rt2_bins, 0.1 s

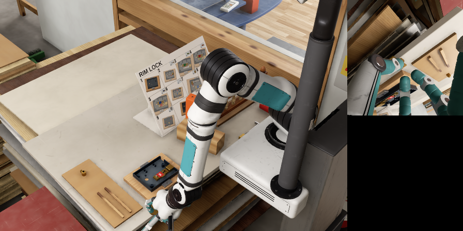R 293 370 62, 52 4 -85, 85 -8 52, 19, tips 0 -18 147, 113 -37 129, 10 15 146, -11 14 147, -113 -37 129. Base. Camera -429 1006 1303, 54 -54 -64, -71 -71 0

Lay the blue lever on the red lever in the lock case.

0 124 125 124 123 115 129 222 128 128 128 128 128 128 128 128 128 128 128 128 128 128 128 128 128 128
